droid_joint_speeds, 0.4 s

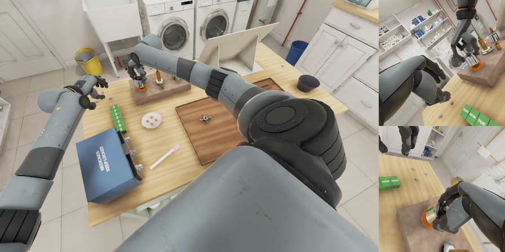R joints 50 39 -39 62 59 -52 2, 758 -261 112, 2 4 -100, 95 33 3, 43, tips 17 17 124, 26 77 125, 6 77 124, -14 43 56. L joints 51 14 -42 65 48 -29 -5, 744 -79 148, 33 -33 -89, -62 63 -47, 32, tips 17 -23 124, 26 -71 125, 6 -71 124, -15 -71 121. Torso joints 772. Base. Head -40 57. Camera 104 -46 634, 42 -36 -83, -65 -76 0

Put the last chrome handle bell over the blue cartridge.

[0.12, -0.07, 0.08, -0.32, 0.44, -0.07, -0.63, 0.70, 0.000, 0.000, 0.000, 0.000, 0.000, 0.000, 0.000, 0.000, 0.000, 0.000, 0.000, 0.000, 0.00, 0.00, 0.00, 0.00, 0.00, 0.00, 0.00, 0.67, 0.000, 0.000, 0.000, 0.000, 0.000, 0.000, 0.000, 0.000, 0.000, 0.000, 0.000, 0.000, 0.000, 0.000, 0.000, 0.000, 0.00, 0.00]
